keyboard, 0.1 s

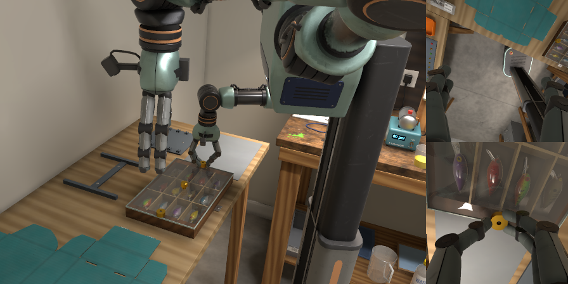R 16 708 1207, -1 100 3, -100 -1 8, 13, tips 0 -15 145, 12 15 145, -12 15 146. L -64 303 579, 0 100 0, 3 0 100, 126, tips 0 75 145, 12 -74 147, -12 -74 147. Base. Camera 763, 3 46 89, 100 -7 0

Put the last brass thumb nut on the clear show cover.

R> s1 e13 x13
